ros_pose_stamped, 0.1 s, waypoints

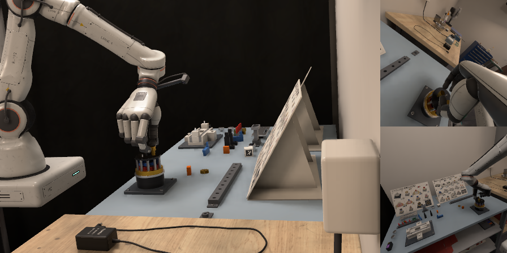R 487 18 113, 0 -5 -100, -4 -100 5, 10, tips 21 42 156, 25 85 156, 9 62 105, -14 57 94, -30 56 84. Base. Camera 947 -1183 424, -26 95 -19, 96 25 -9
pose: {position: {x: 0.4874, y: 0.0180, z: 0.1131}, orientation: {x: 0.999, y: -0.020, z: 0.000, w: 0.027}}
gripper: {position: 0.0099}
thumb: {thumb_x: 0.0209, thumb_y: 0.0422, thumb_z: 0.1557}
index: {index_x: 0.0253, index_y: 0.0849, index_z: 0.1563}
middle: {middle_x: 0.0092, middle_y: 0.0620, middle_z: 0.1050}
ring: {ring_x: -0.0139, ring_y: 0.0571, ring_z: 0.0941}
little: {little_x: -0.0300, little_y: 0.0559, little_z: 0.0843}
base: {forward: 0.0000, left: 0.0000, turn_left: 0.000}

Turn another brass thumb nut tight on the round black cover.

pose: {position: {x: 0.5043, y: 0.0326, z: 0.1131}, orientation: {x: 0.999, y: -0.027, z: -0.002, w: 0.029}}
gripper: {position: 0.0028}
thumb: {thumb_x: 0.0253, thumb_y: 0.0503, thumb_z: 0.1536}
index: {index_x: 0.0252, index_y: 0.0857, index_z: 0.1561}
middle: {middle_x: 0.0088, middle_y: 0.0621, middle_z: 0.1045}
ring: {ring_x: -0.0140, ring_y: 0.0572, ring_z: 0.0933}
little: {little_x: -0.0304, little_y: 0.0560, little_z: 0.0835}
base: {forward: 0.0001, left: -0.0003, turn_left: -0.001}
